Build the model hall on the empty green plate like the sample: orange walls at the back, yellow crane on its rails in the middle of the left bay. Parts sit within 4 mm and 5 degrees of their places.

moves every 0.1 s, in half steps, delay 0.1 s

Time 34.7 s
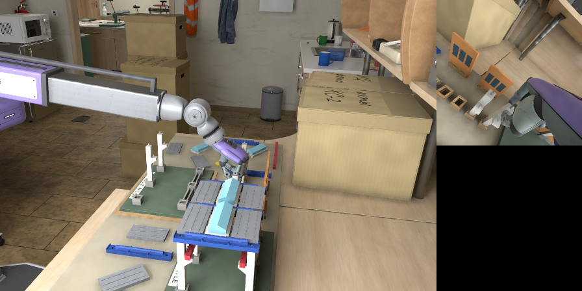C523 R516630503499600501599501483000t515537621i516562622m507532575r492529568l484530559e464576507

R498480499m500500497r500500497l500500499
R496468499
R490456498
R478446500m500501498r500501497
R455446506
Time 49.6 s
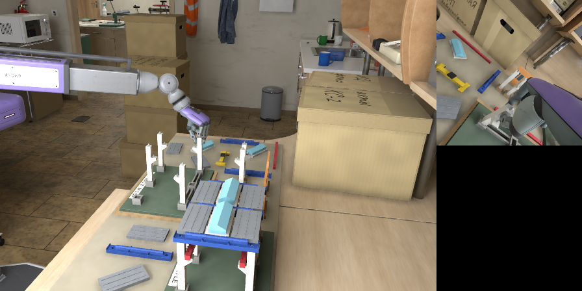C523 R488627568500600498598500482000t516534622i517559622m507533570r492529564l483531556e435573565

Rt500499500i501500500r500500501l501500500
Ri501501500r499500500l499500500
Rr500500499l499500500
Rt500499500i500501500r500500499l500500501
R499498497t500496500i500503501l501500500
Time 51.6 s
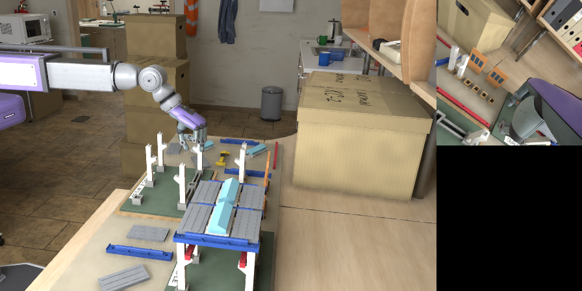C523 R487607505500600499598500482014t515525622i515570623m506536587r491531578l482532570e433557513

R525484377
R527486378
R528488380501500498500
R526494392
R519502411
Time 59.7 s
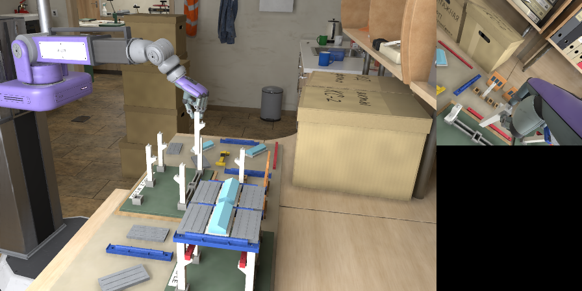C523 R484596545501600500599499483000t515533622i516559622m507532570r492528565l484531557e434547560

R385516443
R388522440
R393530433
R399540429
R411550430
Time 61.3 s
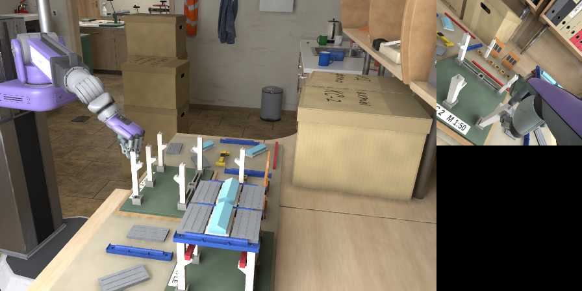C523 R440619516500600500598500482000t515533622i516559622m507532570r492528565l484531557e396566537

hold
R501500503
hold
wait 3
R501502498502504501500
R503506497502506501500
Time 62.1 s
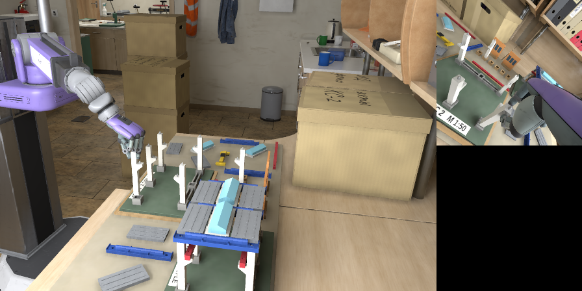C523 R440619516500600500598500482000t515533622i516559622m507532570r492528565l484531557e397567537

R505510498502506501500
R503512499
R500512500
R497512501
R497512501
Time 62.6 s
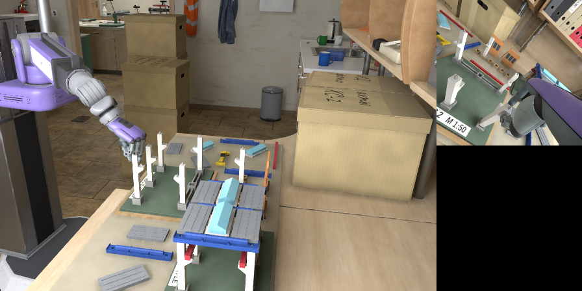C523 R441621516500600501598501479000t515533622i516559622m507532570r492528565l484531557e398569537

R500512500
R500510500
R500510500
R497510501
R499512502
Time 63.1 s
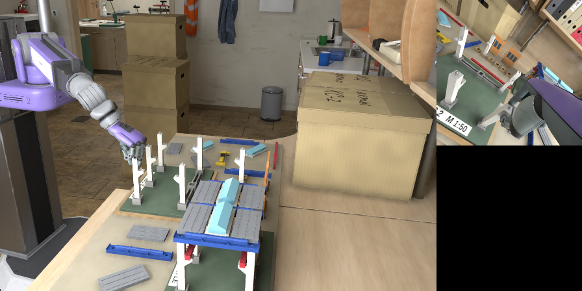C523 R441624516500600501598501479000t515533622i516559622m507532570r492528565l484531557e398571537

R499508502
R500504500
hold
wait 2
Rt502511496i502489497l501500500
Rt500503499i500497499r500500499l500500501
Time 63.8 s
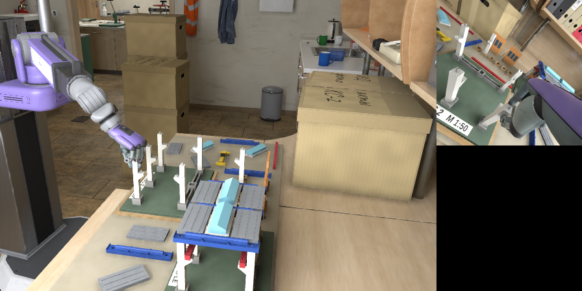C523 R441626516500600501598501479000t515533622i516559622m507532570r492528565l484531557e398573537

Rt500499500i500501500r500500501l500500501
Rr500500501l500500501
Rt500499500r500500499
Ri500501500r500500499
Rt500497500i499503501
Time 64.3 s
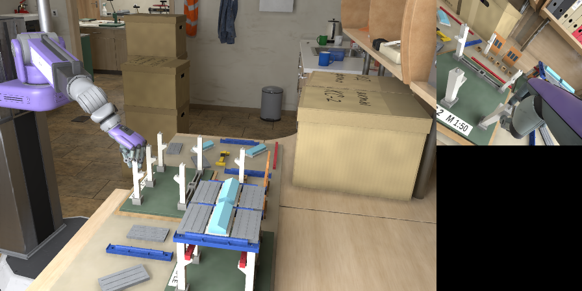C523 R441626516500600501598501479001t515531622i516561622m507533570r492528566l483531557e398573537

Rt500493500i498509501m500500503r500500503l500500504
R499494502500502500500t501494500i499507501m500501510r499501506l499500509
R499472502t500498500m500501507l499500506
R503446503500506500500t500504500i500498500m499504514r499503509l499502510
R512420507500518500500t501509499i501492499m499503508r500502505l500502506
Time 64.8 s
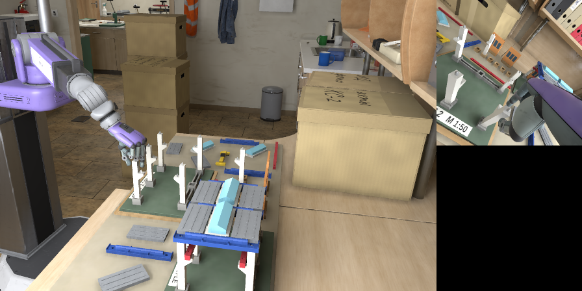C523 R441623516500600501598501478010t515526622i515568623m507533577r492529572l482531564e398571537

R521410512501530503500t500502500i500498500m499503508r500502505l500502506
R527418514501538503500m500501503l500501502
R529438513501542503500l500500502
R531462510501544503500t500499500
R533476508501544503500
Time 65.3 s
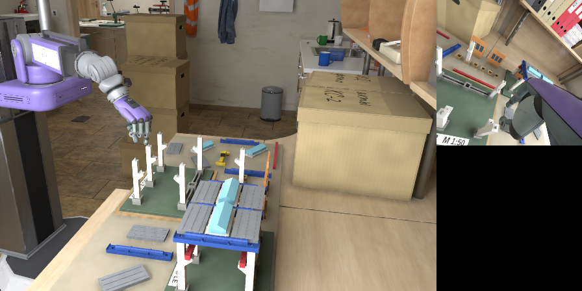C523 R446606519498600503588503453007t515529622i515566623m506536587r492531578l482532570e403556545

R535486509501544503500
R535494509501542503500
R536504507501542503500
R538510506501544503500
R542518507501544503500
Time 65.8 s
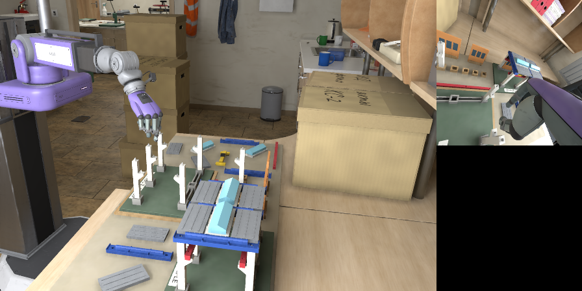C523 R455604520497600505566505425007t515529622i515566623m506536587r492531578l481532571e415553552

R546522509504544501500
R550530510504544501500
R553536512502544501500
R558544516502542501500
R563552520504542501500
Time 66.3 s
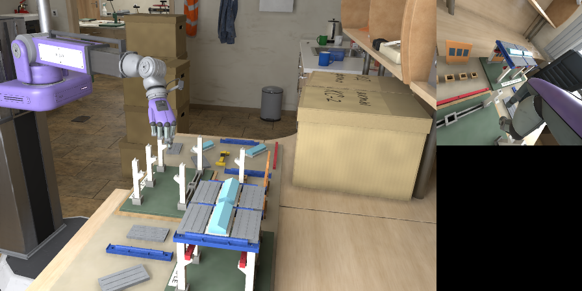C523 R467611523498600508534508406007t515529622i515566623m506536587r492531578l481532571e432558557

R569562520504544501500
R572572523504544501500
R575580527502540501500
R573588528502538501500
R567596526503534499500
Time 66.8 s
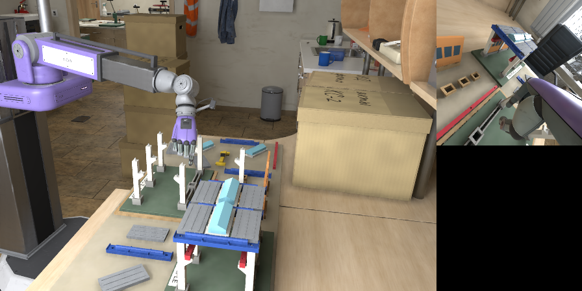C523 R484628528500599511500511401007t515529622i515566623m506536587r492531578l481532571e455571561

R558598522503528499500
R540586518503518499500
R522570510502510501500
R509548505
R501528503
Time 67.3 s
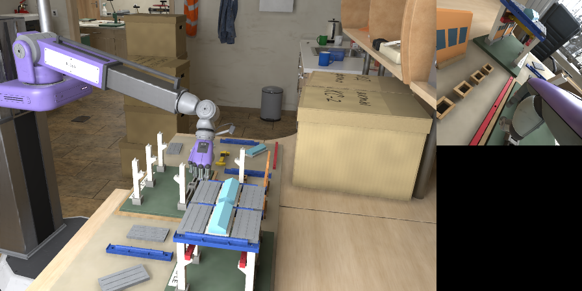C523 R495649533502599512483512402007t515529622i515566623m506536587r492531578l481532571e472589564

R498512499
hold
R498498499
hold
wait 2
R497516501499500497500
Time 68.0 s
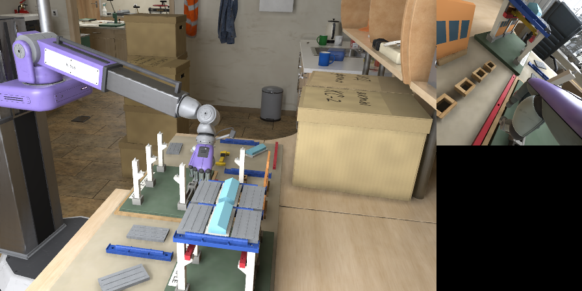C523 R495652533502599512483512402007t515529622i515566623m506536587r492531578l481532571e473593564

R497532501
R496538500
R498528499
R507516498
R519506496
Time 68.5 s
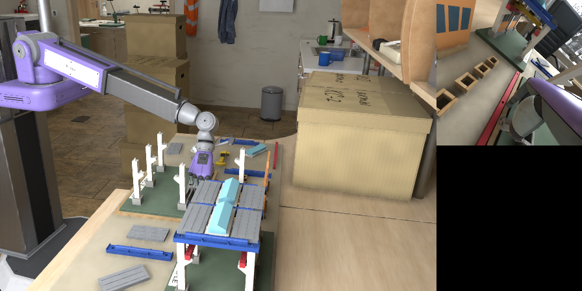C523 R495659533503599512483512402007t515529622i515566623m506536587r492531578l481532571e472598564

R527498495
R530498494
R527498495
R521498495
R510492497
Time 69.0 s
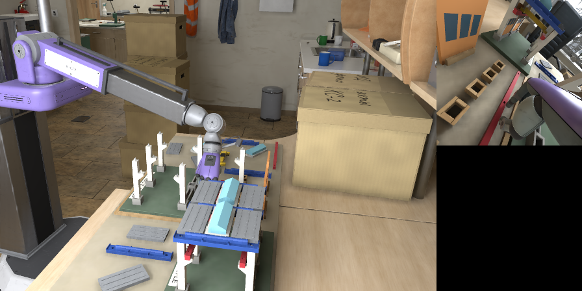C523 R502659532503599512483512402007t515529622i515566623m506536587r492531578l481532571e478599563

R501486498
R494478500
R491476501
R493482502
hold
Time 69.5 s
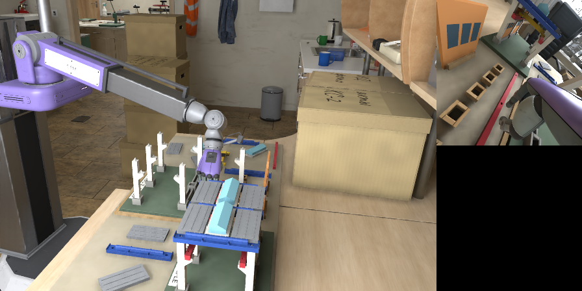C523 R502656532503599512483512402007t515529622i515566623m506536587r492531578l481532571e479597563

hold
hold
R500492496500494500500
R502488490500488500500t500498500i500502500
R503488480497476501500
R506492472496466500500
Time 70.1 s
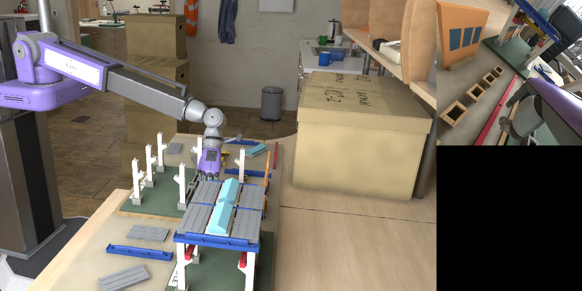C523 R502654531502599512488512402008t515528622i515567623m506536587r492531578l481532571e479595563

R508494469496458500500
R509494471496456499500
R508496473496456499500
R509496478496458499500
R508496479496458499500
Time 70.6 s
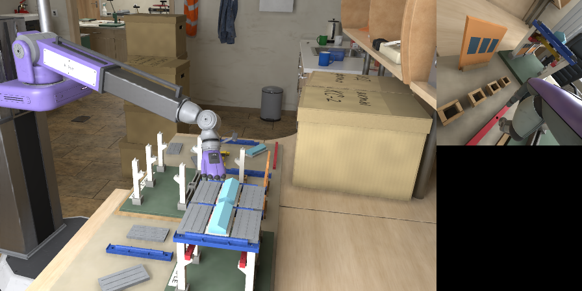C523 R504653524498600509522509403010t515527622i515568623m506536587r492531578l481532571e474595557

R507494481497456497500
R506494485497456497500
R504496489497456497500
R504496491499458497500
R501496492499458497500
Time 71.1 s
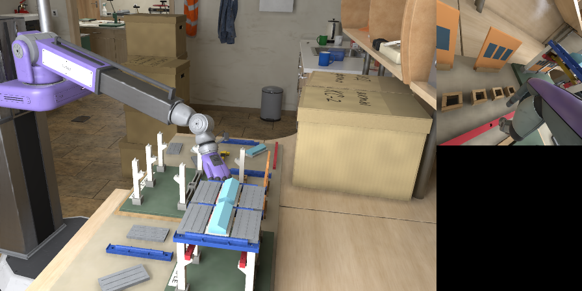C523 R506653520497600505555506417010t515527622i515568623m506536587r492531578l481532571e469595551

R501494496497458497500
R498496499497456497500
R497496503497456497500
R494496504499456497500
R492496505499458497500
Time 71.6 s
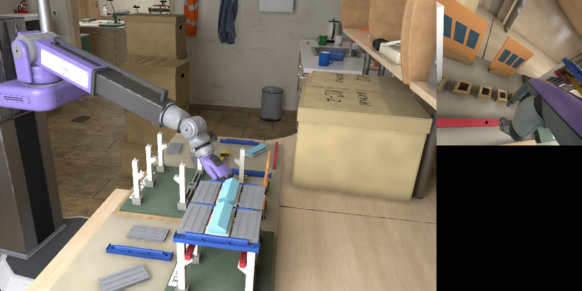C523 R507652519497600502581503441010t515527622i515568623m506536587r492531578l481532571e463595545

R489496506499456497500
R488498510500456496500
R487498512500458496500
R486498510500464496500
R488498508499472497500
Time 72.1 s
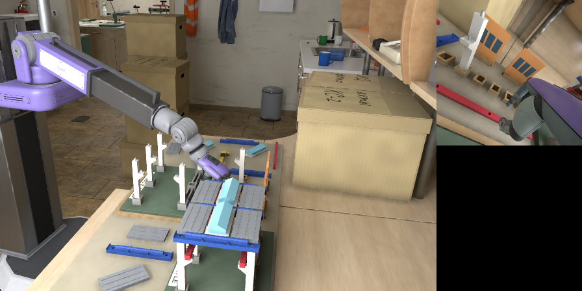C523 R505652521499600500596501472010t515527622i515568623m506536587r492531578l481532571e458596540

R491504507500482500500
R494510504500492500500
R496508500
hold
hold
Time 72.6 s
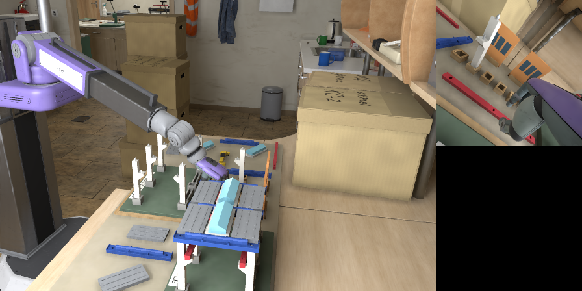C523 R503654522500600500598500483010t515527622i515568623m506536587r492531578l481532571e455597538

hold
R500518500500498500500
R501536498t500502500i500497500
R501542498
R498530499t501507499i501492499m500499498r500500498l501500499
R497516501t500502500i500499500m499500500r499500500l501500500
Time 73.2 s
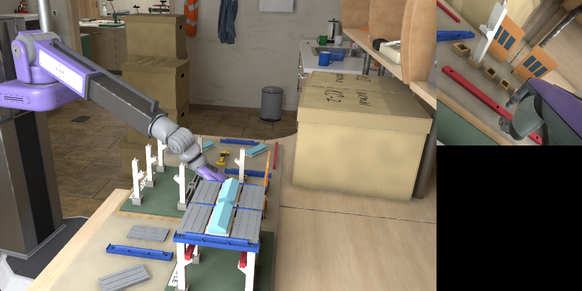C523 R504660522500600500599500483007t515529622i515565623m506536587r492531578l481532571e456602537

Rt500505499i501495499m500500499r500500499l501500500
Rt499499501i499503501m500500501r500500501
Ri500499500
Rt500502501m500500501
Rt500504500i501496499
Rt500505500i501496499r500500499
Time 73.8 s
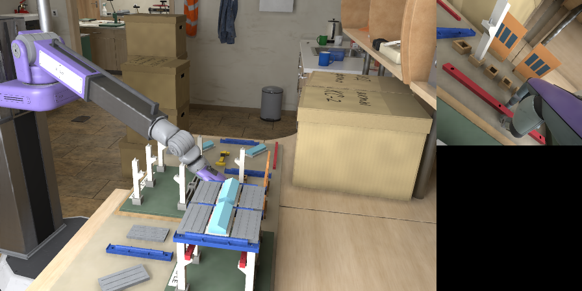C523 R504661522500600500599500483001t515533622i516562622m506536587r492531579l482532570e456604537

Rt500505500
Rt500501500i499508501
Rt500507497i499502500m500500499r500500499
Rt501513495i501494499m500498496r500499496l501500497
Rt502517493i502486497l502499496
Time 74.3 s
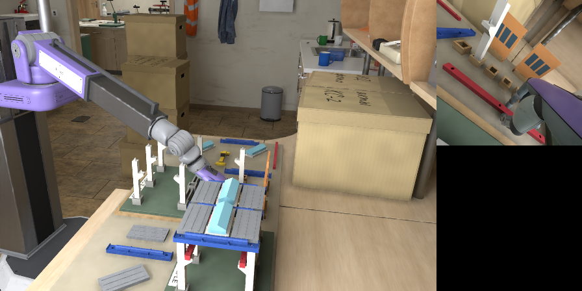C523 R503661522500600500599500483000t515537621i516563622m506536586r492531578l482532570e456604537

Rt502513495m500498496r500499496
Rt501513495i502486497m501498496r500499496l502499496
Rt501514495i502486496m501498496r500499496l501499496
Rt501515494i502485496m501498496r500499496l501499496
Rt502516494m500499496r500499496l501499496
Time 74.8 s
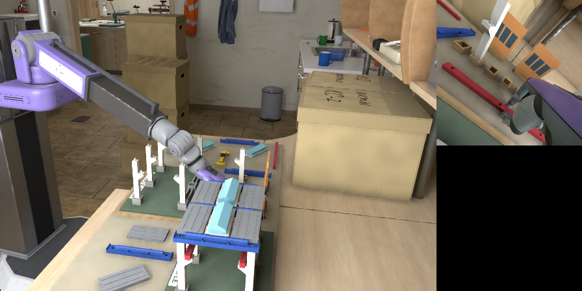C523 R504661522500600500599500483000t516539621i516561622m507534582r492530572l483530563e456604537

Rm500499496r500499496l501500497
hold
Rt502517493m500499496r500499496l500501498
R498496499
R498492499m500499496r500500496
R498490499m500499496l500501499
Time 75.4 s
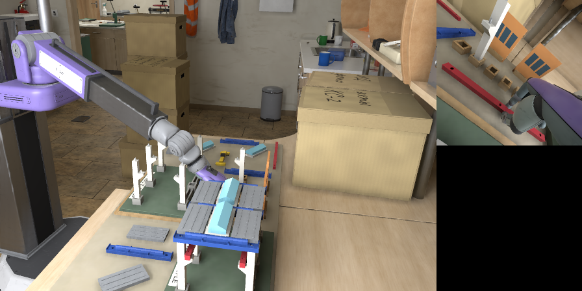C523 R504661522500600500599500483000t515539622i516561622m507533577r492528567l483530558e456604537

R497482501
R497470501m500500496r500500497
R499444502
R500412500
R498390499
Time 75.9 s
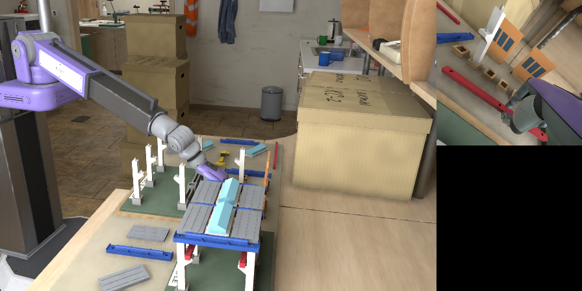C523 R503656522500600500599500483000t515539622i516561622m507532572r492529565l483531557e456599537

R494380500
R484382502
R472384506
R451396511
R431408519
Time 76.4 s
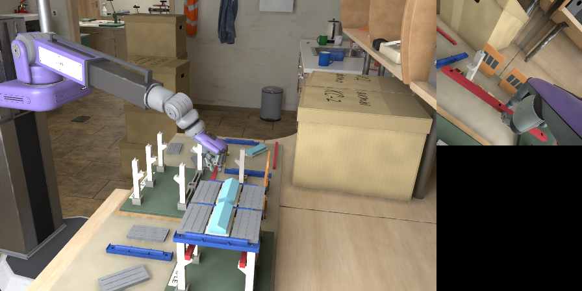C523 R501629522500600500599500483000t515539622i516561622m507532571r492528564l483531557e453576538

R412424524
R401438529
R394456532
R390468535
R389484539502500501500
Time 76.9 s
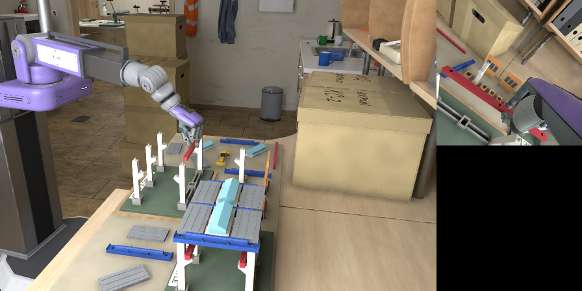C523 R481612528500600500599500483000t515539622i516561622m507532571r492528564l483531557e433561545

R387498543
R396520542502502501500
R410542539
R434556528
R459556519
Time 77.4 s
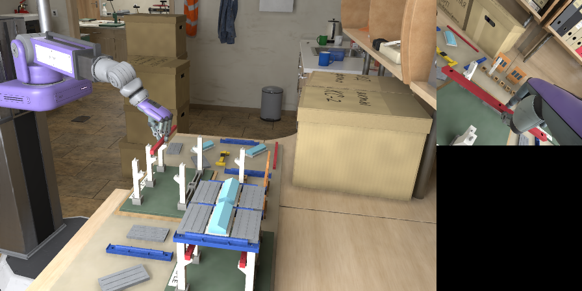C523 R457614538501600500598499482000t515539622i516561622m507532571r492528564l483531557e410562555

R479548509
R490536503
R496522500
hold
hold
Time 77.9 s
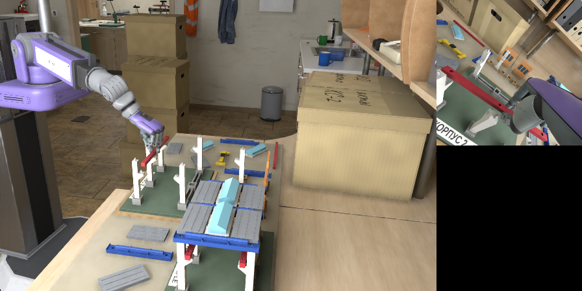C523 R451624540500600501598500482000t515539622i516561622m507532571r492528564l483531557e404571558

hold
hold
R496502500501500498500
R491504501503502497500
R489506502504502495500
R489506502504504495500
